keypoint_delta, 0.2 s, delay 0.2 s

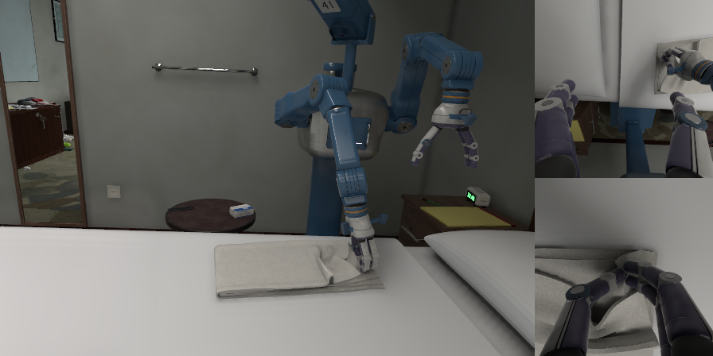R 286 478 869, 24 97 -8, 23 -13 -96, 0, tips 0 -6 143, 12 8 145, -12 8 145. L 464 188 902, 0 100 0, -100 0 -4, 126, tips 0 75 145, 12 -74 147, -12 -74 147. Camera 1101, 1 27 96, 100 -5 0

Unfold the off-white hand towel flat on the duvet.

R487437486480501526486505528t500517490i500487494m500486493 L500500500500499501500500500
